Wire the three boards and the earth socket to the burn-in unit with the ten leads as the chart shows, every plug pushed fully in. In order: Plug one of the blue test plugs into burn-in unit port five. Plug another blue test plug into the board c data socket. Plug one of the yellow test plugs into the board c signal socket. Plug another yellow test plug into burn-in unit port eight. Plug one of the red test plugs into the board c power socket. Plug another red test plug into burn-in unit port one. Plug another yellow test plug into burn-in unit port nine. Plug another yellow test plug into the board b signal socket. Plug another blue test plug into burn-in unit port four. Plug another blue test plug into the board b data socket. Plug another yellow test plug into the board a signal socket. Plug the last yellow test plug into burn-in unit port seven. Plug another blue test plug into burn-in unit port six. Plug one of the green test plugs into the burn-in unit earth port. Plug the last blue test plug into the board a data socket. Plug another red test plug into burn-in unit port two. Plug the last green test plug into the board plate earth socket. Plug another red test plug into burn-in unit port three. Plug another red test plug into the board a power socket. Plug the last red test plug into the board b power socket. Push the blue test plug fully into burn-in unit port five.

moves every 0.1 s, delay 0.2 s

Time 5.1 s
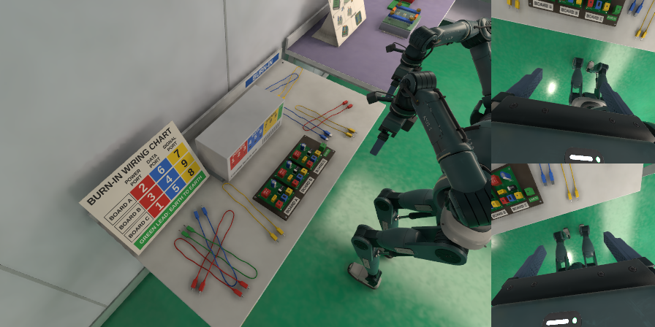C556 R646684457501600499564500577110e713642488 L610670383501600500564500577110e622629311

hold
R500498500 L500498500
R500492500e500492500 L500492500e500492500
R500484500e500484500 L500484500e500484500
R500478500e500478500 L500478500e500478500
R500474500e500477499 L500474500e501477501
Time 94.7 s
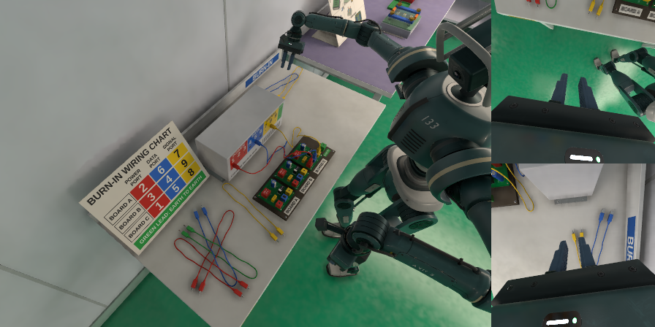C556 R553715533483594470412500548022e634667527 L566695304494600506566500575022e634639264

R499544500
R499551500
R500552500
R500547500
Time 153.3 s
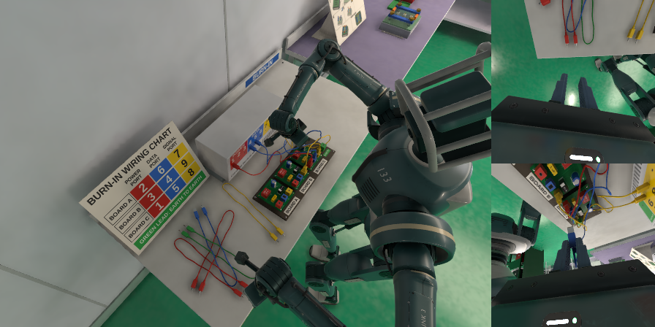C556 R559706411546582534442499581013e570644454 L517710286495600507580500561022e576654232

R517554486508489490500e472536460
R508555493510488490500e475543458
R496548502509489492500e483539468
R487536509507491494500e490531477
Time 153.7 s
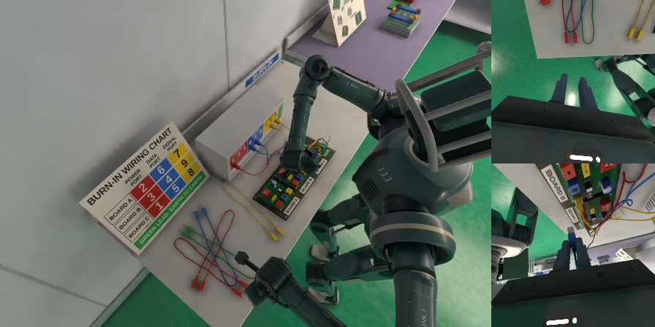C556 R569727401548573549429500570013e559650437 L517710286495600507580500561022e576654232

R485521511504495497500
R488509509502497499500
R493503506
hold
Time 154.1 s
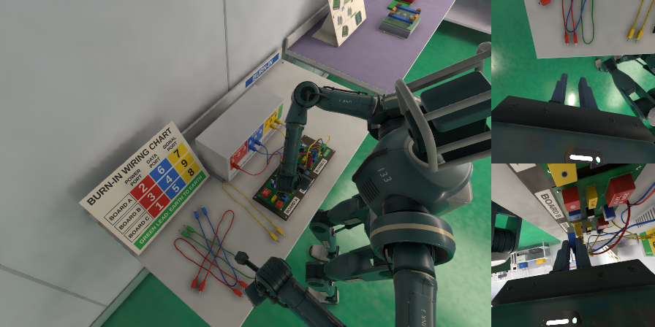C556 R565743403548561562421500561013e554663427 L517710286495600507580500561022e576654232

hold
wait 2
R499501499
R498503499499501500500
R498504499
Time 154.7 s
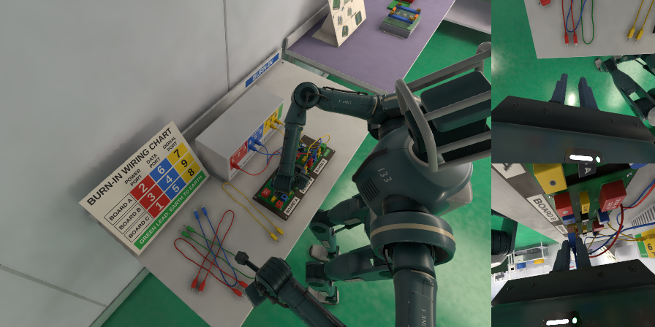C556 R563743405547561563420500560013e554664427 L517710286495600507580500561022e576654232

R498505500
R499505500
R500505500
R500505500
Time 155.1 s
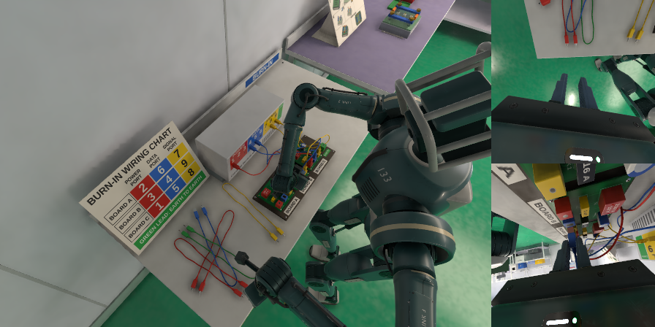C556 R563745405548562562420501561013e554665427 L517710286495600507580500561022e576654232

R500505500
R500506500
R500507500
R500507500
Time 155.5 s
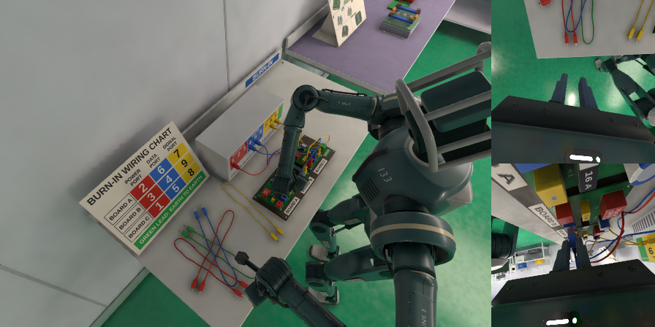C556 R563746405548562563420500560013e554667426 L517710286495600507580500561022e576654232

R500508500498500501500
R500509500
R500510500
R499509500
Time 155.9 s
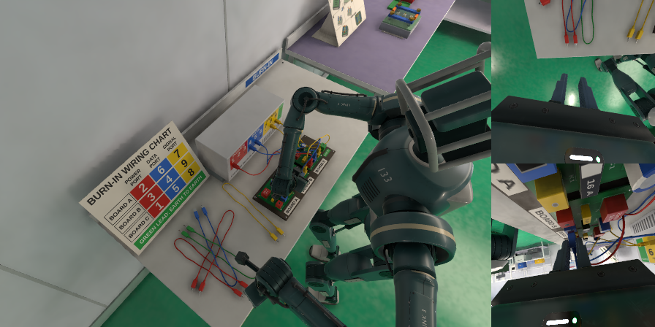C556 R563748404548561563420500560013e554668426 L517710286495600507580500561022e576654232

hold
hold
R500505500
R501502499497500502510
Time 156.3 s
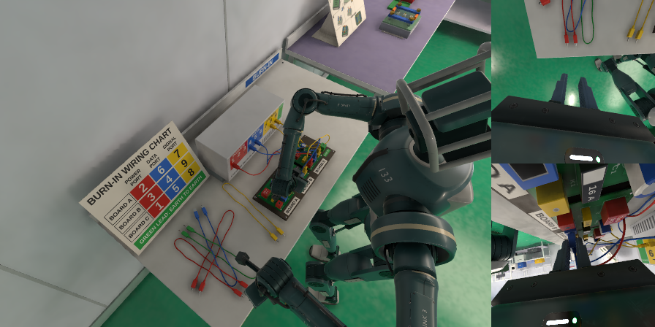C556 R563749404548561563420500560013e554669425 L517710286495600507580500561022e576654232

R501501499497501502509
R501501499498501501500
hold
R499498500
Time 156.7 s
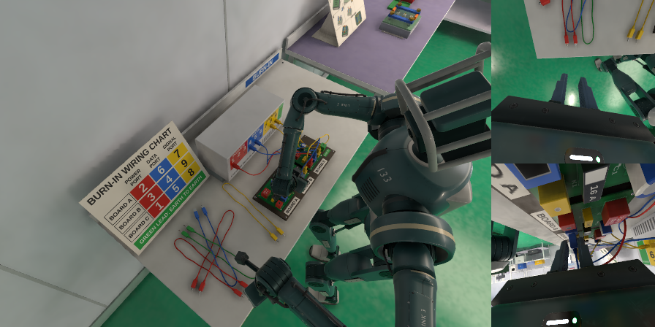C556 R563749404548562562420501561022e554669426 L517711286495600507580500561022e576654232

R496492496
R493483490499499501500
R489467483497497503500e501476493
R486454478494495505500e504464496
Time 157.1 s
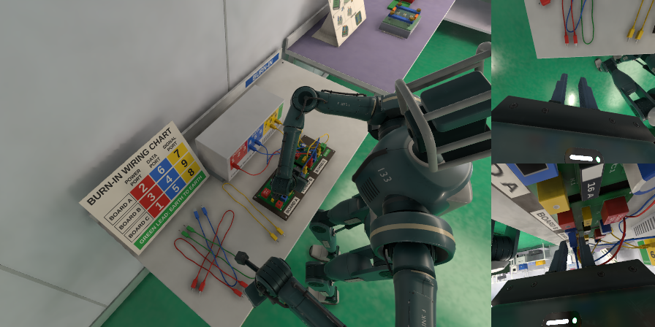C556 R562748404548563561421501561022e554668427 L517710286495600507580500561022e576654232

R485447475488492508500e508458503
R487448475483487510500e512458512
R489455475478483511500e514464519
R489464473474480511500e515473525
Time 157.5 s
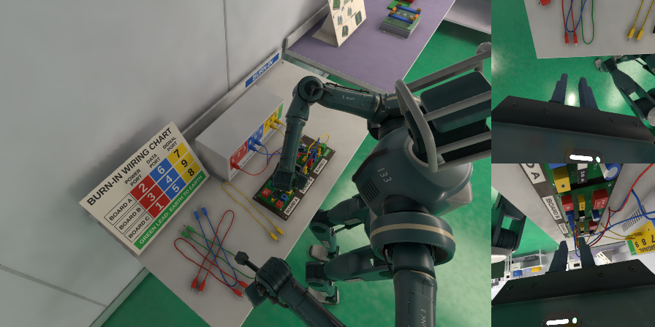C556 R557731395538572558416500555022e556654426 L517710286495600507580500561022e576654232

R488476470471477510500
R487485467470476508500
R486493465469475505500
R486497464469475502500
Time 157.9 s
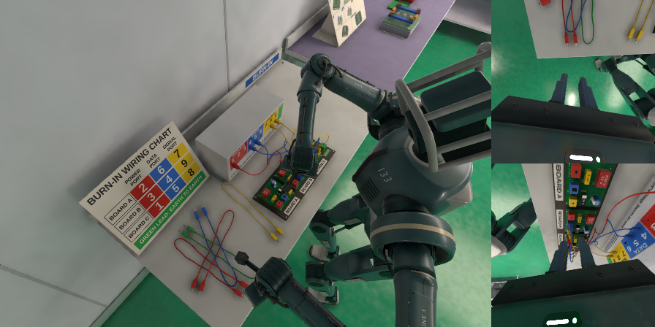C556 R552715383511594533404501528022e561643435 L517710286495600507580500561022e576654232

R486500464469474499500e500530522
R485502464470474497500e498536517
R485507463470474494500e494544507
R485514464472475491500
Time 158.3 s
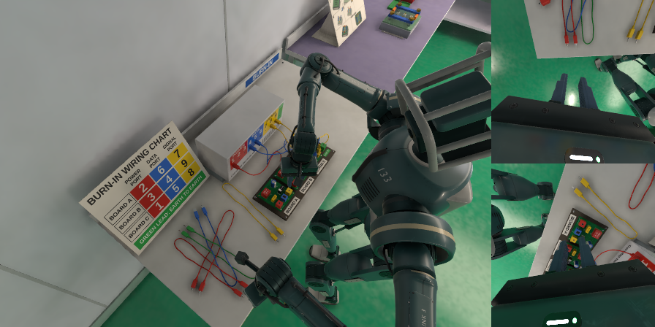C556 R547712370501600496400501496022e563651446 L517710286495600507580500561022e576654232

R486528466476475490500
R488541469481476491500
R491552475488480493500
R494558482493485495500e496540468
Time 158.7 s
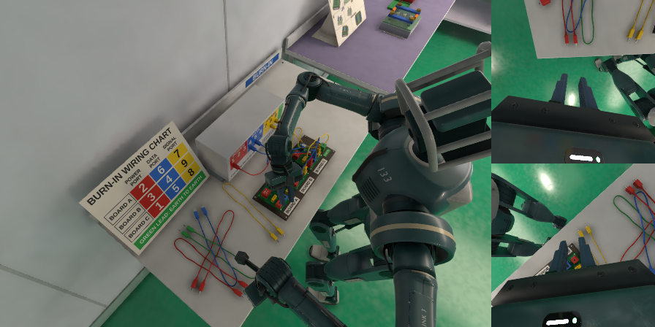C556 R539718353523587457411501455022e559672444 L517710286495600507580500561022e576654232

R497555490497490498500e499530475
R498546495499494500500e502524483
R499532498e502516490
R500520499e501509495
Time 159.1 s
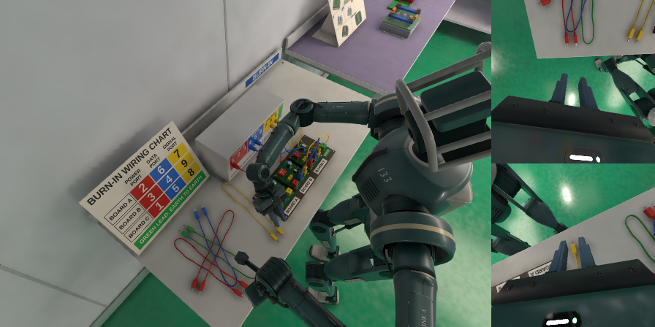C556 R536741345540579453424500435022e557690432 L517710286495600507580500561022e576654232

R500509500
R500503500500500500500
hold
R500500500
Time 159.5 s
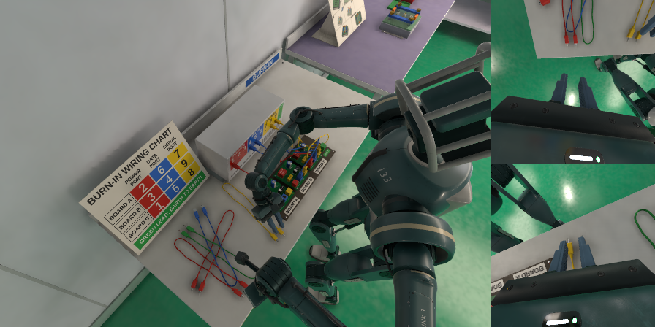C556 R536751345541579454425500434022e558694429 L517710286495600507580500561022e576654232

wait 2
R503506504
R505512507500501500500
R506518508
R505520506500501500500
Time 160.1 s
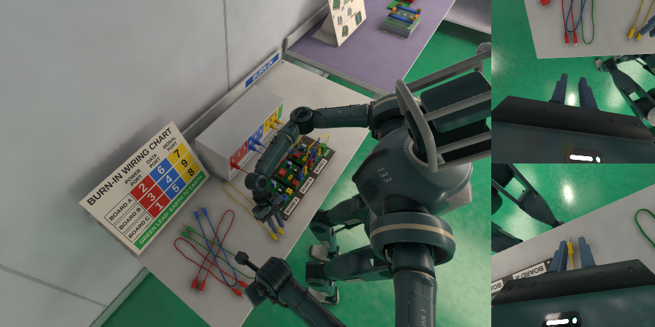C556 R536751345541579454425500433022e558695429 L517710286495600507580500561022e576654232

R503520503
R501517501
R500512500
R500507500
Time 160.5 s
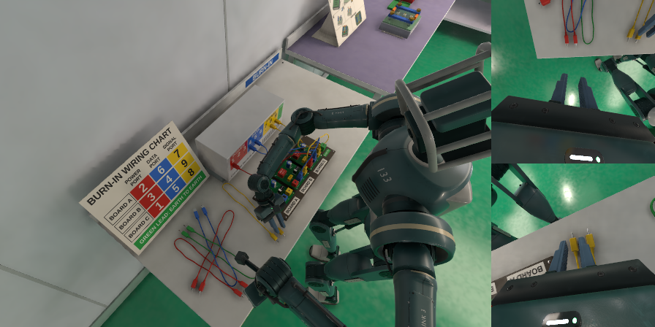C556 R538759348540579453424500435022e560699431 L517710286495600507580500561022e576654232

R500503500
hold
R500500500500500500478
hold
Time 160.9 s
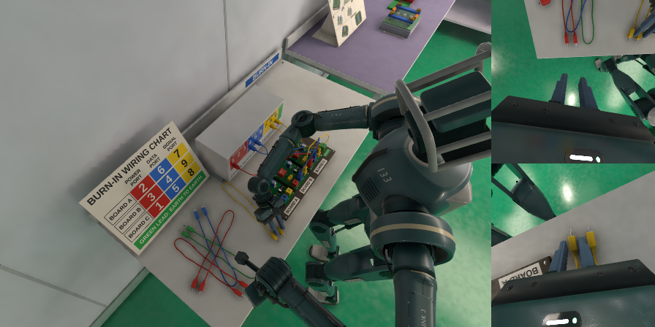C556 R539763348540579453424500435022e561701431 L517710286495600507580500561022e576654232

hold
hold
hold
hold
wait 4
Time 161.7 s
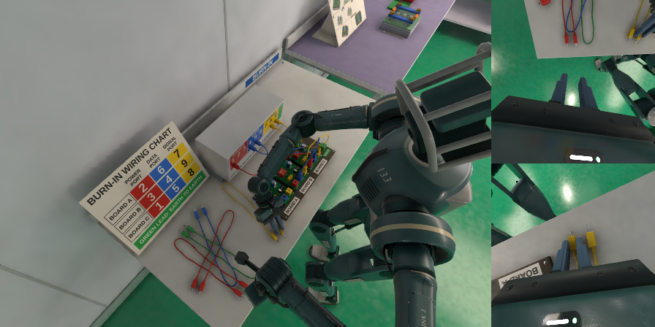C556 R539763348540579453424500435013e561701431 L517710286495600507580500561022e576654232

R500491501
R500480501e496486505
R501464501
R502451501501500500500
R502442503
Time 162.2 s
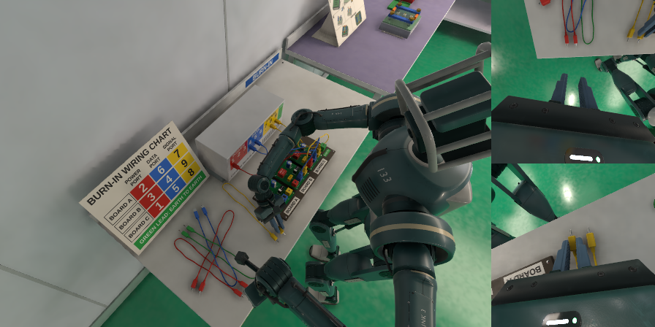C556 R538759348540579453424500435013e560699432 L517710286495600507580500561022e576654232

R503439506502500501500e495467512
R505440509503501503500e497462515
R507443512506501505500e499460514
R511451519512502510500e501454514
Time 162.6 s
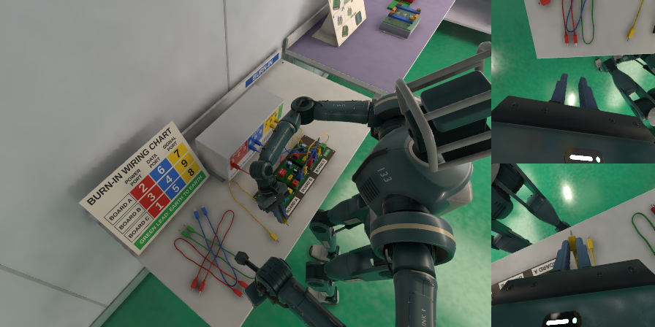C556 R539736349539580455424500435013e558687437 L517710286495600507580500561022e576654232

R513461525519502515500
R513477529525502519500
R510490530528502522500
R507500529529502523500
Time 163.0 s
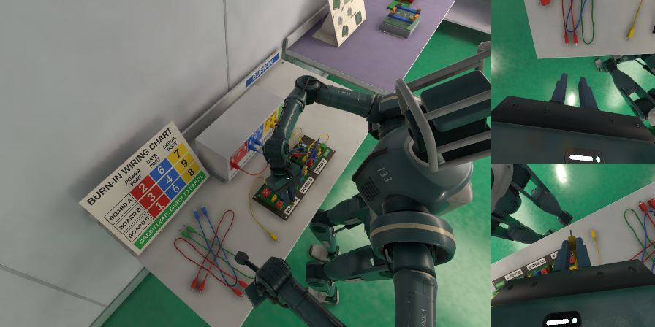C556 R543715357525591468422500437013e559667443 L517710286495600507580500561022e576654232

R506503527530502523500e502459475
R505509524530503522500e500465464
R506516521530502522500e497475454
R508528518528502521500e494490445
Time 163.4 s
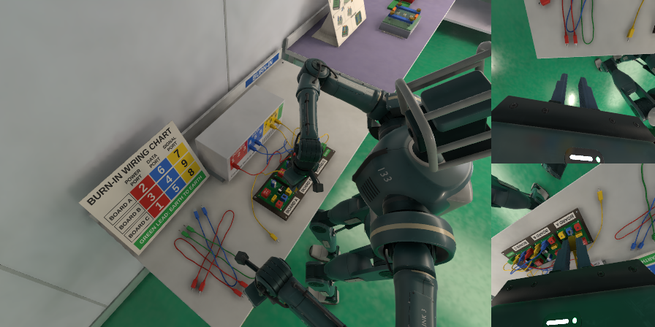C556 R547713369493599509420500439013e560649438 L517710286495600507580500561022e576654232

R510538516526502519500
R510546514522501516500
R508548514519501513500
R502543517514501510500
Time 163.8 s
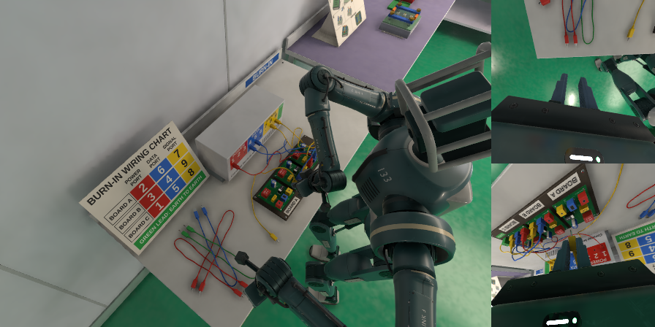C556 R550724377466581548418500442013e558644416 L517710286495600507580500561022e576654232

R497533519509500507500e494534489
R494519517504500503500e494524507
R494509512501500501500
R496502506
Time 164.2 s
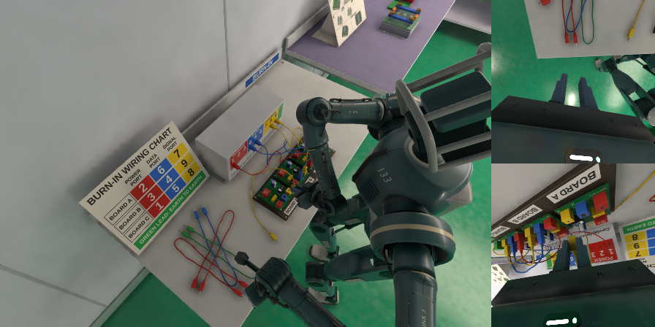C556 R552742384455562564418500443013e555657400 L517710286495600507580500561022e576654232

hold
hold
hold
hold
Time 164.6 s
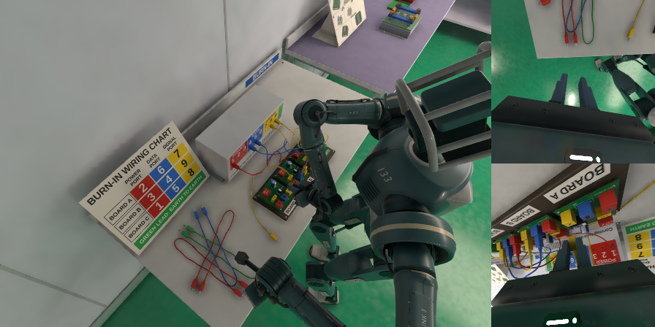C556 R550744388455561565418500443013e554660403 L517710286495600507580500561022e576654232

R500501500
R500504500
R500506499
R500506499
R500505499e499511502
R500505500e498512506
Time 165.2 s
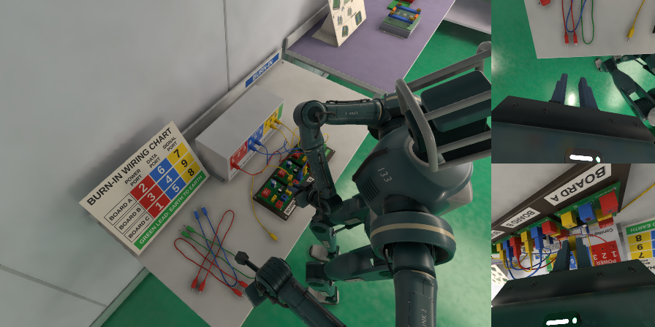C556 R550746388455561565418500443013e554661402 L517710286495600507580500561022e576654232

R500505500e498512506
R500505500e499508502
R500506500e500507499
R500507500500500499500e500506499
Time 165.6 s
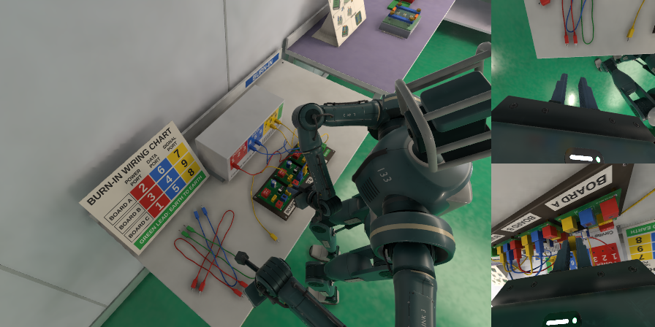C556 R550748387455561565418500443013e554665404 L517710286495600507580500561022e576654232

R500507500
R500507500498500499500
R500509500
R500510500498500498500
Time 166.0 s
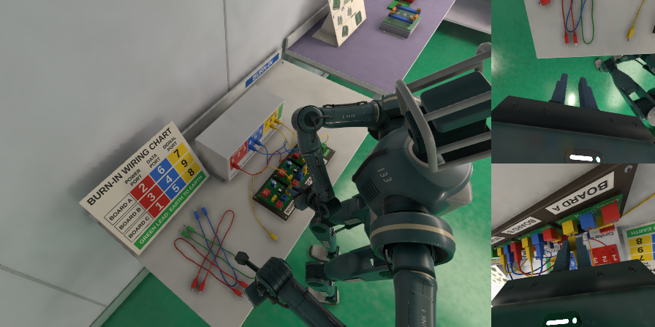C556 R550749387455560566418501443013e554667404 L517710286495600507580500561022e576654232

R500510500
R500508500
hold
hold
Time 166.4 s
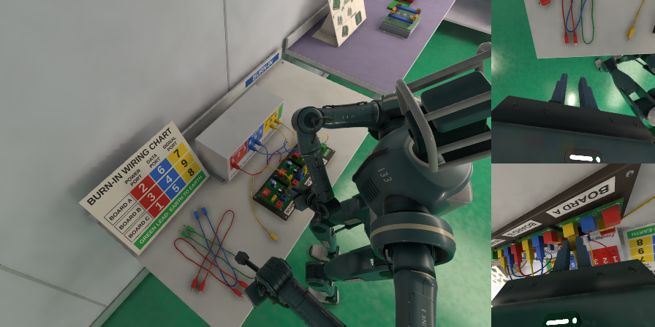C556 R550751387455560566418500443013e554668404 L517710286495600507580500561022e576654232

R500504500
R500500500498500498510
R500500500498500499509
hold
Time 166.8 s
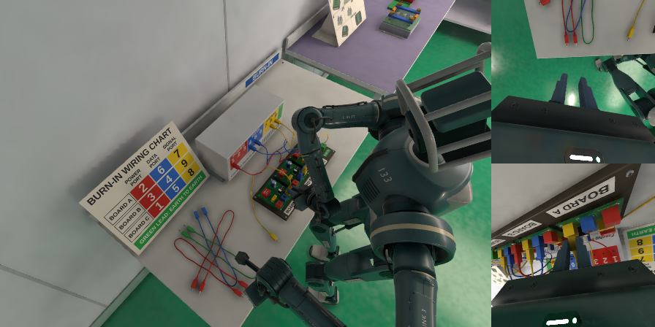C556 R550751387455561565418501443014e554668404 L517710286495600507580500561022e576654232

hold
R501498499
R503492496
R506483491499500499500
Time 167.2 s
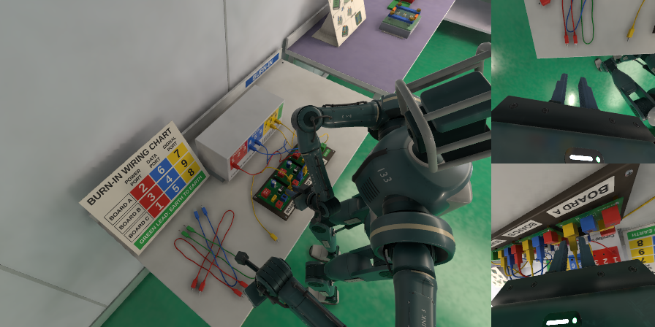C556 R550751387455562565418500443022e553667404 L517710286495600507580500561022e576654232

R506468484497500497500
R505455480494499495500
R499447480490499493500e505460520
R492447482485499489500e509454530
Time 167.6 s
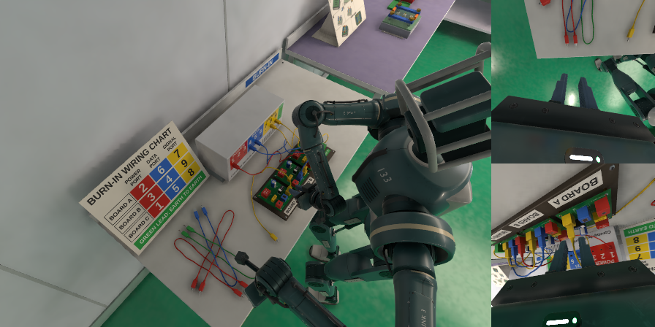C556 R552740382457565562418501443022e554663405 L517710286495600507580500561022e576654232

R486452481480499485500e510464542
R483460478475499482500e508485548
R484472474472498479500
R485482470470498477500
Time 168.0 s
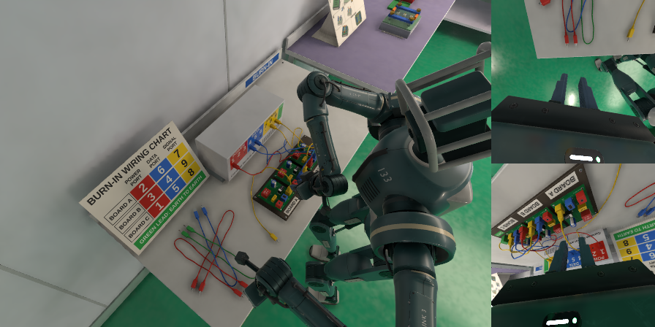C556 R549721375467582547419501442022e557647417 L517710286495600507580500561022e576654232

R485492466470498477500
R483498464470498477500e494544515
R480506461471497478500
R477514459473497479500
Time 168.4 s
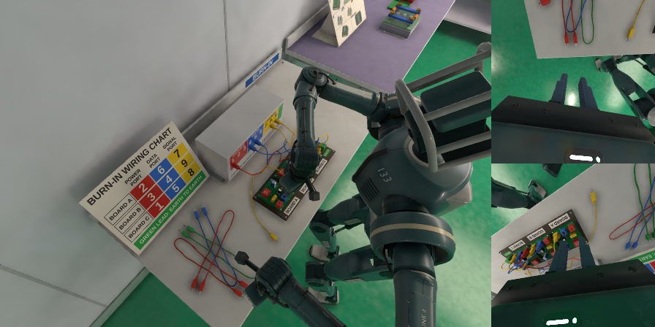C556 R542712361500600501421501439022e557654432 L517710286495600507580500561022e576654232

R478530463479497483500
R481545470485498488500
R487556478491498493500e500538478
R492559486496499497500e502533481
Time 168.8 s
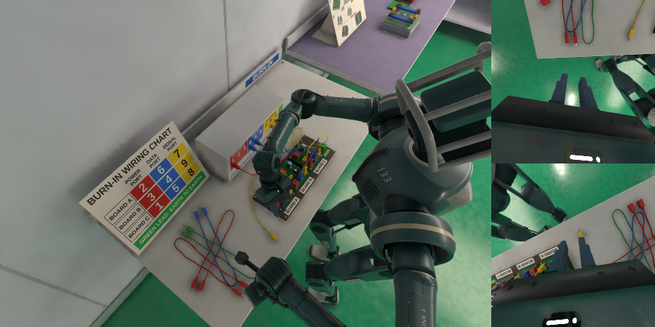C556 R532721345528590468424501435022e554674429 L517710286495600507580500561022e576654232

R496555492e504528487
R498546496500500500500e505523491
R499531498e503514493
R500520499
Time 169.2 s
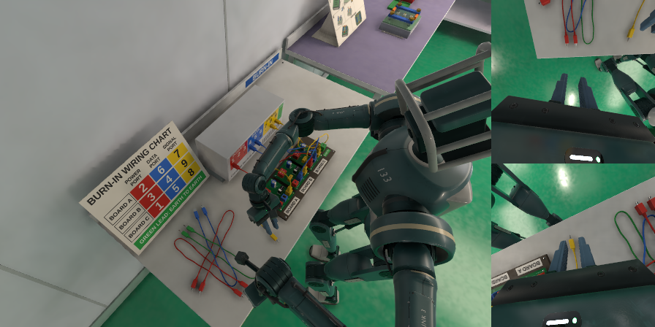C556 R529741340533587463424501435022e555688421 L517710286495600507580500561022e576654232

R500509500500500501500
hold
hold
hold
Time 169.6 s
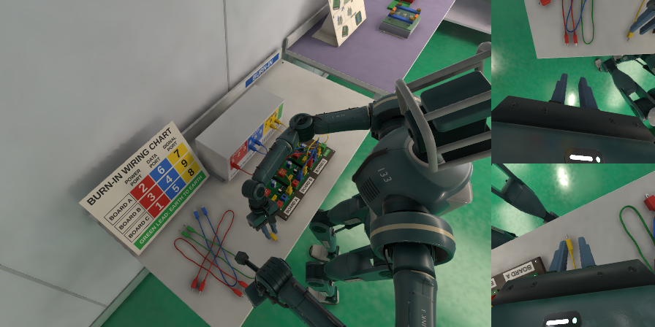C556 R529751339533587463425500434022e556693419 L517710286495600507580500561022e576654232

hold
R503505503500498500500
R506511506500497500500
R507518507500497500500
R505521506500498500500
R503520503
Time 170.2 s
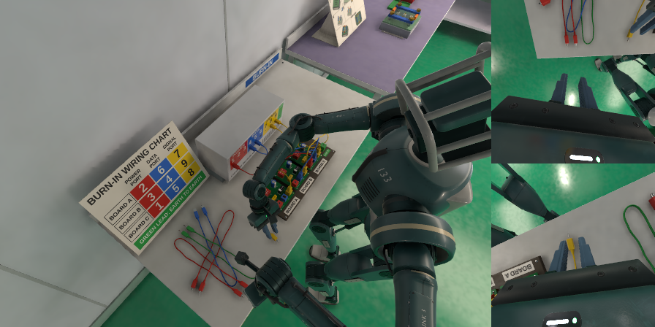C556 R530752340533587463426500433022e557694420 L517710286495600507580500561022e576654232

R501517501500499500500
R500512500
R500507500
hold
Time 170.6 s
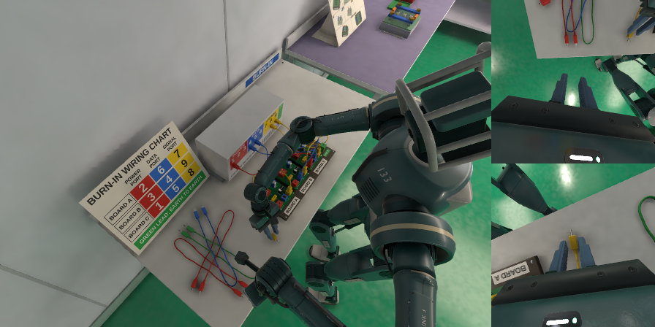C556 R532761342535587464427500431022e558699420 L517710286495600507580500561022e576654232

hold
R500500500500500500478
hold
hold
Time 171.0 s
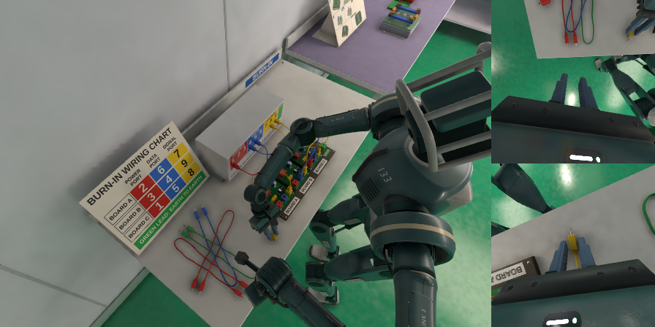C556 R532763342535587464428500431022e558699419 L517710286495600507580500561022e576654232

hold
hold
hold
R500491500
R500479501500501500500
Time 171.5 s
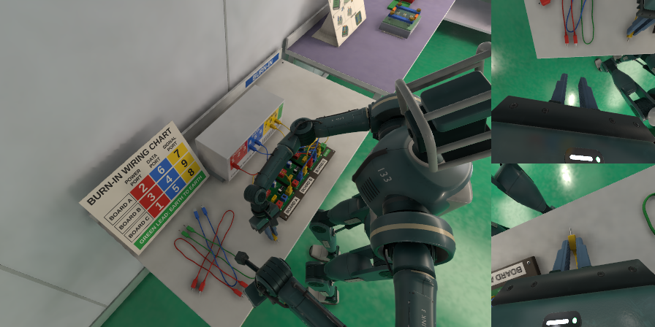C556 R532763342535587464428500431013e558699419 L517710286495600507580500561022e576654232

R500463503500504500500e495480515
R501450506500507500500e494473522
R502442512501511500500e497470530
R502442518501515501500e501470536
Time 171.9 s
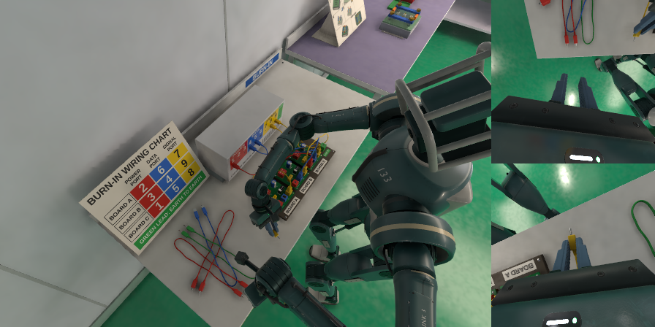C556 R532752343533587463425500434013e557695422 L517710286495600507580500561022e576654232

R503445524502520501500e505469540
R504451529504525501500e509468541
R504459533506529502500
R504467538507532502500
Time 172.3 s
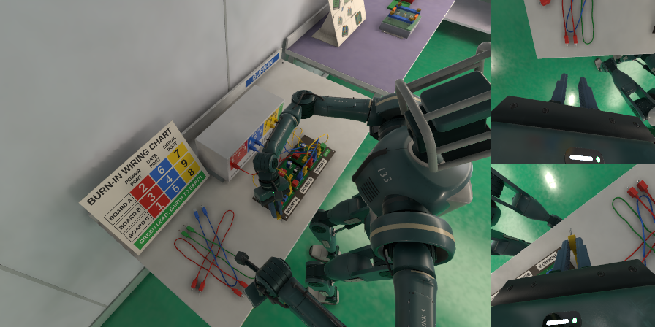C556 R533728351521588458411500455013e557682437 L517710286495600507580500561022e576654232

R504476541508533501500
R503483543509534500500
R503490544510535499500
R503494545509536498500e521479525
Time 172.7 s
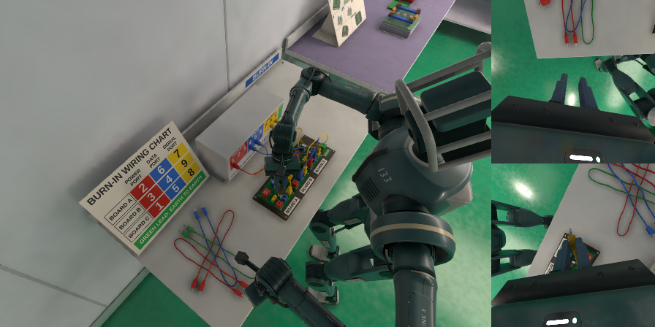C556 R535716365502592462400500494013e564670454 L517710286495600507580500561022e576654232

R502496546506536497500
R500497547504536498500
R499499548502535499500
R499500548500535500500
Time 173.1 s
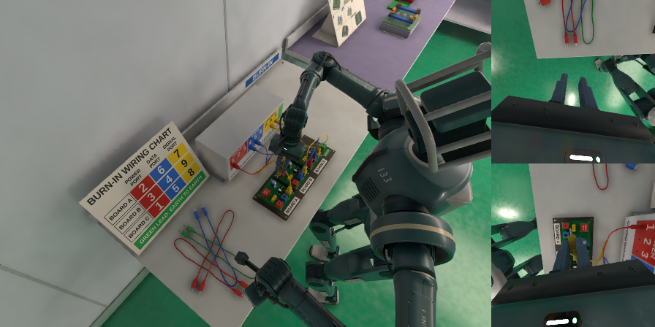C556 R536712387487597477413500550013e573662466 L517710286495600507580500561022e576654232

R498501548499535501500
R497502548498535503500e534500524
R497503547497535506500
R498504547497535508500
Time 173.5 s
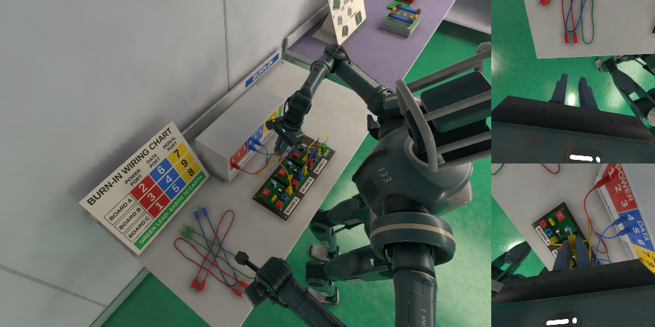C556 R535712405478597486444500583013e586662477 L517710286495600507580500561022e576654232

R499508546499535509500
R501512544500535509500
R505518542501535509500
R509525539501535508500
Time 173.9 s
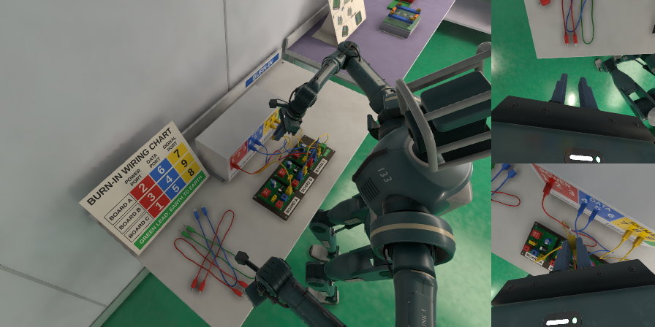C556 R535715427462592500498499600013e601664485 L517710286495600507580500561022e576654232

R511534536502533507500e510512503
R510541532502529505500
R503541526501521502500
R496536520500513501500
